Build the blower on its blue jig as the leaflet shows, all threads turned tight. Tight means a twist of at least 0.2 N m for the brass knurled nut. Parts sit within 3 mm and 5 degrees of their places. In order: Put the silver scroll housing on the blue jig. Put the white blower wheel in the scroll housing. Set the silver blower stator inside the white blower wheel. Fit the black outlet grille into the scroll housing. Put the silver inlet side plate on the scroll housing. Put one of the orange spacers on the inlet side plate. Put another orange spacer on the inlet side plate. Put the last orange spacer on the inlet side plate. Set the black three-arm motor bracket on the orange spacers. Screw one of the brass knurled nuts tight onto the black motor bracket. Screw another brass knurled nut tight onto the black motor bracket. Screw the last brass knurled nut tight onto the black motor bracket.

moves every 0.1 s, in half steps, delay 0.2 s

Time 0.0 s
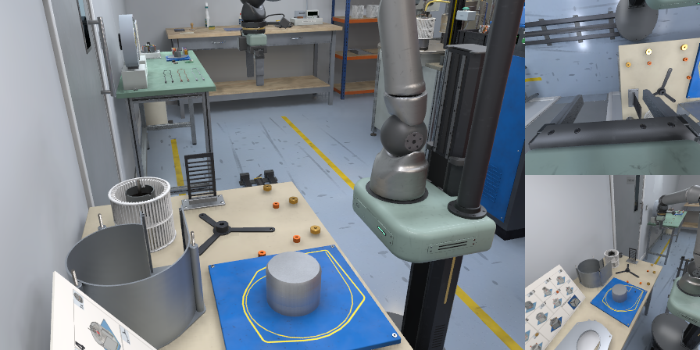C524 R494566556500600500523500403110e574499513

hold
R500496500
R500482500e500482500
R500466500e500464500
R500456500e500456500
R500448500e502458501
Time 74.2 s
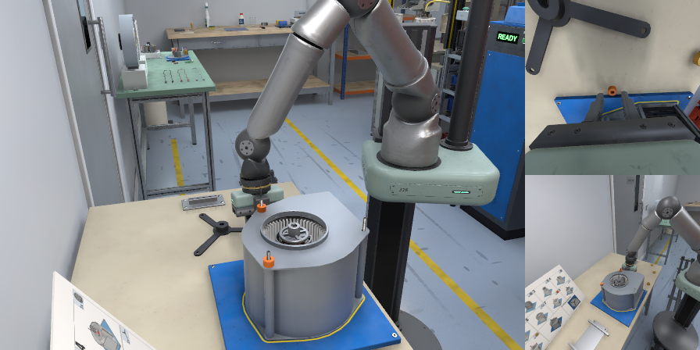C524 R497637454506598480596500528032e543504468

R500532500
R500522500
R500512500
R500504500
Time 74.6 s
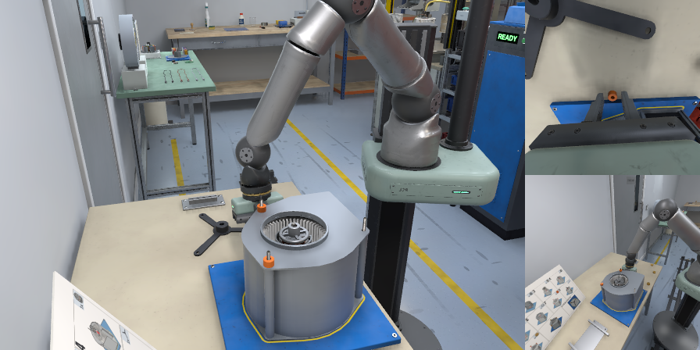C524 R497643454506598480596500528032e539508468

hold
R500500500500500500468
R500500500
hold
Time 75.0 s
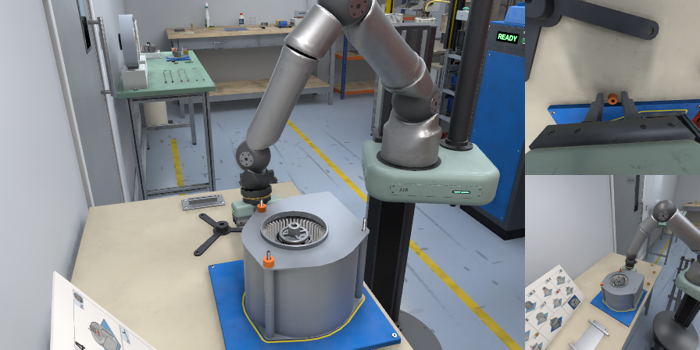C524 R497644454506598480596500528032e539508468

hold
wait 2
R500472500
R502440499
R508412494
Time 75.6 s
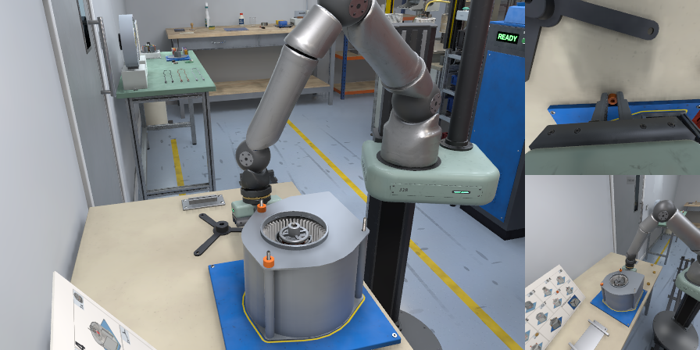C524 R497643454506598480596500528016e540507468

R511392491e573440513
R513382489e580440519
R520382483e577444528
R533392472e578450533
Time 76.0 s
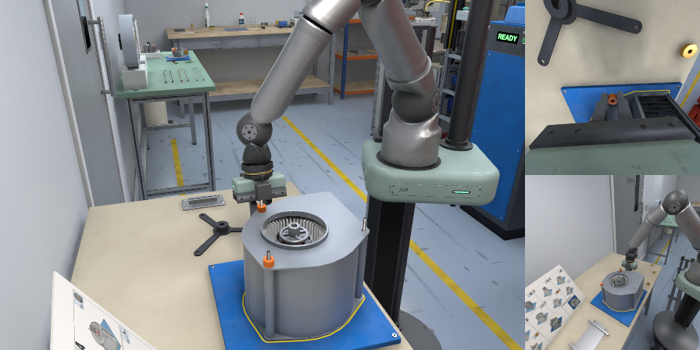C524 R499622452505598480596500528016e556494472

R550404458
R567428442
R580450432
R588468425
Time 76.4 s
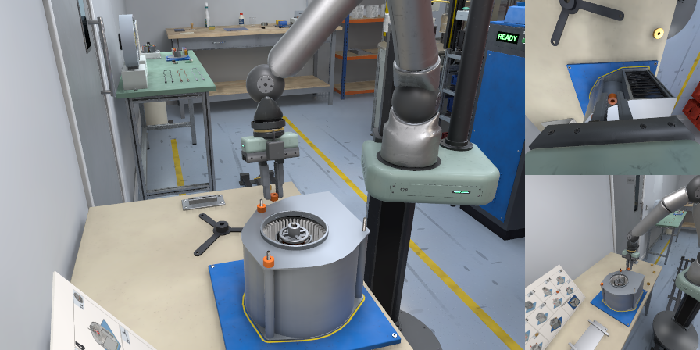C524 R508599445505598480596500528016e573484480

R591476424
R589480424
R586480427
R574482438
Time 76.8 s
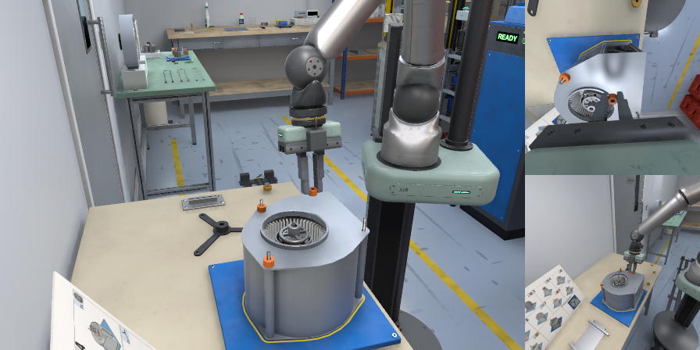C524 R527592428506598480596500528016e584480483

R558488452
R536500469
R520508483
R508508494
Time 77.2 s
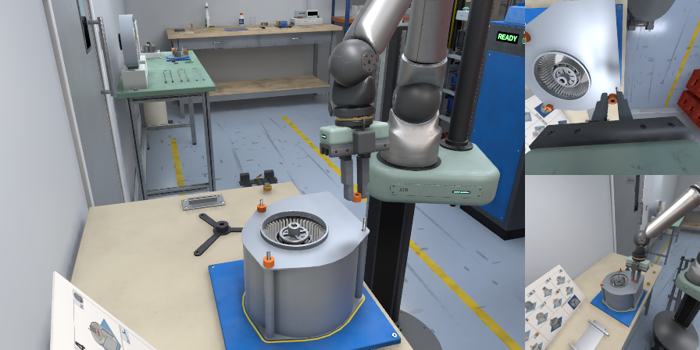C524 R542589416506598480596500528016e588480483

hold
hold
hold
R498514499
